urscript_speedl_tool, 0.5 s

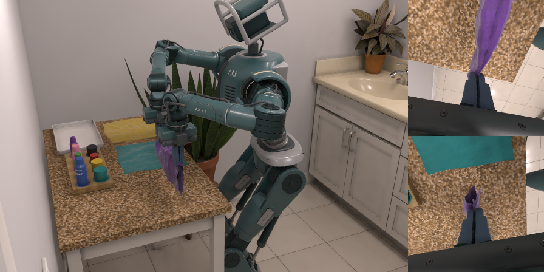R -159 626 1393, 0 100 0, 93 0 37, 2. L -87 627 1214, 0 100 0, 92 0 39, 2. Base. Camera 785, 0 40 91, 100 1 0

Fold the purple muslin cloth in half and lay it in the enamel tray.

speedl(in_tool([0.000, -0.001, 0.000, 0.00, 0.00, 0.00]), a=5) # right
rq_move(255) # right
speedl(in_tool([0.000, 0.000, 0.000, 0.00, 0.00, 0.00]), a=5) # left
rq_move(255) # left
set_base([0.026, -0.047, 0.000])
